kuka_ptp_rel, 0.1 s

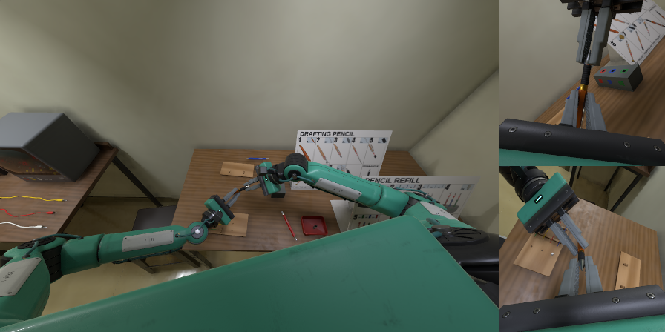R joints 25 49 -48 126 -117 54 129, 460 -97 185, 24 69 -68, 91 10 41, 10. L joints 46 35 -102 112 -62 -39 -110, 468 -46 143, 64 -77 -9, -62 -44 -64, 12. Torso joints 741. Camera 128 -19 745, 60 -15 -78, -24 -97 0

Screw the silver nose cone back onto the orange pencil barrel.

R: PTP_REL {A1 -1.70, A2 -1.14, A3 2.08, A4 0.26, A5 -0.69, A6 1.43, A7 10.56}
R: GRIP(0.0)
L: GRIP(0.0)
